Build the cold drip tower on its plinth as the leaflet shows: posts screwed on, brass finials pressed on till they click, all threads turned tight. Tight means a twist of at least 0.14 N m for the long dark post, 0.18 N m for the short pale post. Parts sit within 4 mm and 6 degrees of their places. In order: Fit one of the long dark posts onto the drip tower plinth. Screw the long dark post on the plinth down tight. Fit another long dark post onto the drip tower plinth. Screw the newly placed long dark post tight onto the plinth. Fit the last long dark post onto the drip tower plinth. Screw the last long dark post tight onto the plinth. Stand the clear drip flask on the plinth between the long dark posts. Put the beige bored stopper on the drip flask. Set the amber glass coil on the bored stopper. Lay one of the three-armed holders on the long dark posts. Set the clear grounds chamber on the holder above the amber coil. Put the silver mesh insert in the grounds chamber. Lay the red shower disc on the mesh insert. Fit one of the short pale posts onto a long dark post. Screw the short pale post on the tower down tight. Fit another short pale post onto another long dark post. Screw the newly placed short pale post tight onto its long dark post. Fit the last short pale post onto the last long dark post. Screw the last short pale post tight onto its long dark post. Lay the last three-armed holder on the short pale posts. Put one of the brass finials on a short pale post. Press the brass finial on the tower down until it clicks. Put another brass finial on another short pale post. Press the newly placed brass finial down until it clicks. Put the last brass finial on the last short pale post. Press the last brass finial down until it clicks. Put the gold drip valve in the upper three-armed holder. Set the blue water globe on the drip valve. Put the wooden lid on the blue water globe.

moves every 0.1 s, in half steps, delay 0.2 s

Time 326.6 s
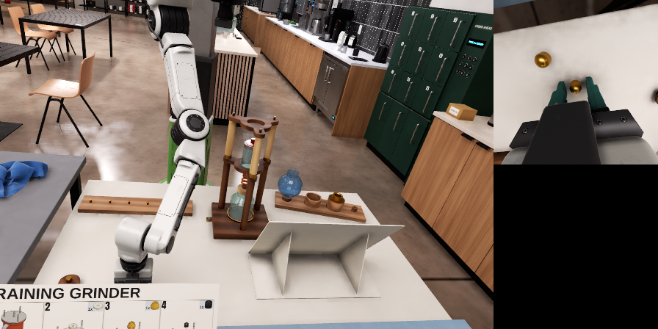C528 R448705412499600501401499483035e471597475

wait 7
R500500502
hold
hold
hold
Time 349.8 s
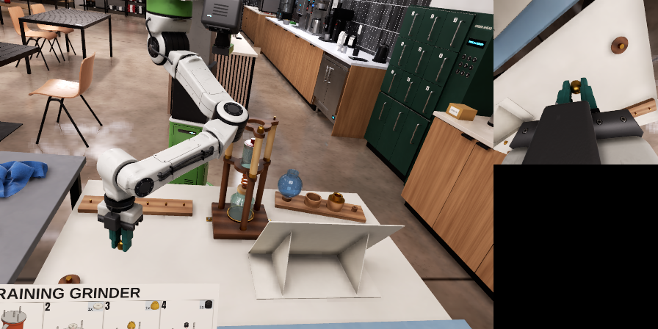C528 R438657415500600500404500526021e498585470

R436420542502532500500e486460473
R436420544502532500500e482462473
R436420542500532500500e480460472
R438422543500532500500e471460469
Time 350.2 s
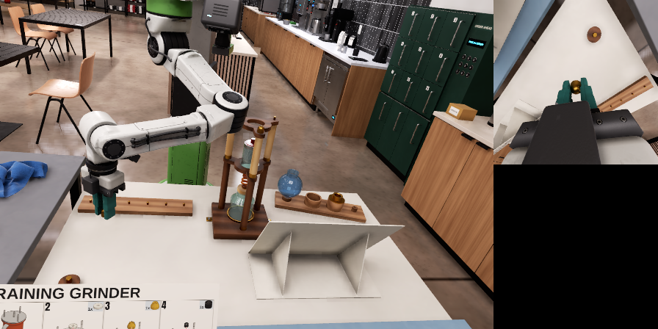C528 R425640424500600500412500548021e497576466

R436424544502534500500e469462469
R436424546502534500500e463460468
R436426546500534500500e457458467
R434426546500534500500e449456465
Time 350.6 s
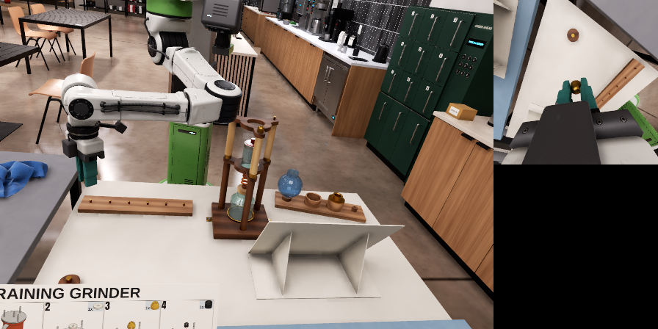C528 R412623434500600500427500568021e491568460

R434426546502534500500
R434428546502534500500
R431430548500534500500
R431432548500534500500
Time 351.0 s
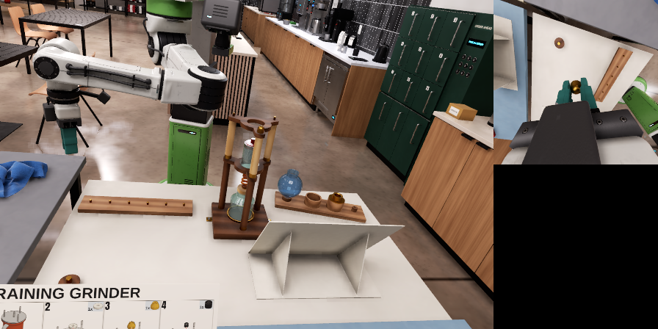C528 R398607443500600500446500584021e481559452

R431436548500536500500e431452477
R433442548500536500500e432428485
R440456543500530500500e439436490
R452472535502524500500
